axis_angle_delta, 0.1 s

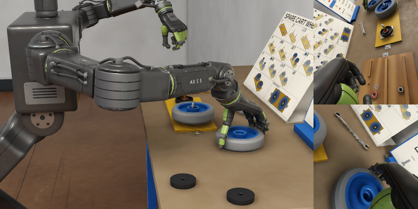R 524 -235 11, 4 3 -100, 79 61 5, 96, tips 17 -21 118, 21 114 120, 4 112 123, -13 108 121, -29 104 103. L 418 378 118, 0 0 -100, -51 86 0, 11, tips 17 -29 106, 17 -65 108, 7 -44 74, -10 -40 66, -21 -39 60. Base. Camera 200 -1458 508, 8 95 -31, 100 -9 -2

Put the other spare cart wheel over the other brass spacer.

right position: 0.0 0.0 -0.1; rotation: -0.90 0.27 -0.35 0.1; thumb: -0.4 1.5 0.4; index: -0.1 -2.0 0.6; middle: 0.0 -1.3 0.2; ring: 0.0 -0.5 0.1; little: 0.0 0.0 0.1
left position: 0.0 0.0 0.0; thumb: 0.0 0.1 0.0; index: 0.0 -0.1 0.0; middle: 0.0 0.0 0.0; ring: 0.0 0.0 -0.1; little: 0.0 0.0 0.0
base: 0.0 0.0 0.0
